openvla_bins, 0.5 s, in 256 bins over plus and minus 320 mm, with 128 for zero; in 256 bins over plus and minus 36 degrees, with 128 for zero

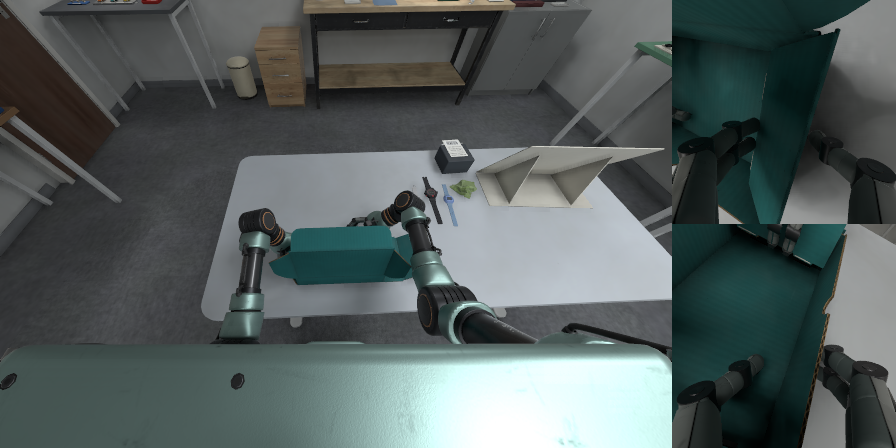R 68 51 816, -65 46 60, -40 -88 24, 43, tips 0 -30 145, 12 30 147, -12 31 147. L -116 113 767, 37 49 79, -91 37 20, 54, tips 0 36 145, 12 -33 147, -12 -38 147. Base. Head 0 57. Camera 741, 0 -54 -84

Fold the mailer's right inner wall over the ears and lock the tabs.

128 128 128 128 128 128 112 128 128 128 128 128 128 128 128 128 128 126 123 106 117 103 103 128 128 128 128 126 128 128 128 128 128 128 128 128 128
